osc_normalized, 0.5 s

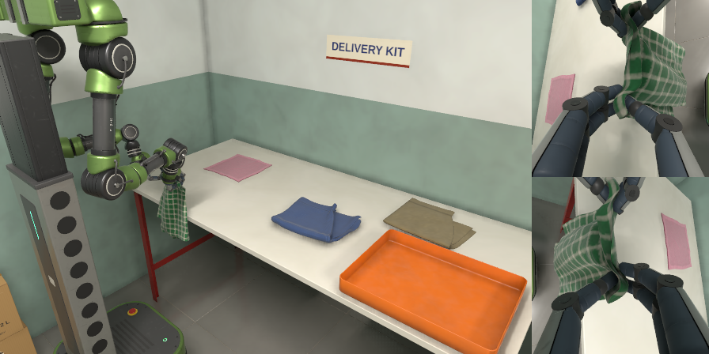R 377 -56 937, 55 47 -69, 78 0 62, 0, tips 0 -10 144, 12 6 145, -12 5 146. L 377 50 937, 54 -50 -68, -78 0 -62, 0, tips 0 6 145, 12 -5 147, -12 -4 147. Base. Camera -530 -1392 1704, 67 61 -43, 67 -75 -2

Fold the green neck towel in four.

[0.340, 0.007, -0.133, 0.011, 0.171, 0.003, 1.00, 0.000, 0.000, 0.000, 0.000, 0.000, 0.000, 0.000, 0.000, 0.000, 0.338, 0.000, -0.128, -0.011, 0.164, -0.002, 1.00, 0.000, 0.000, 0.000, 0.000, 0.000, 0.000, 0.000, 0.000, 0.000, 0.000, 0.000, 0.000]
